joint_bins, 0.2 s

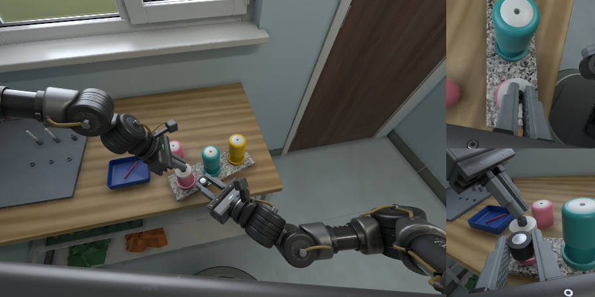R joints 36 23 -103 118 41 -34 -155, 399 77 138, 60 76 -23, 79 -62 0, 27. L joints 87 44 -114 120 -36 -14 85, 459 153 129, 16 -49 -86, -95 -32 0, 7. Torso joints 786. Base. Camera 123 5 692, 58 4 -81, 6 -100 0

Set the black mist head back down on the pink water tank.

128 128 128 128 128 128 128 0 127 128 127 127 130 128 127 10 128 128 128 128
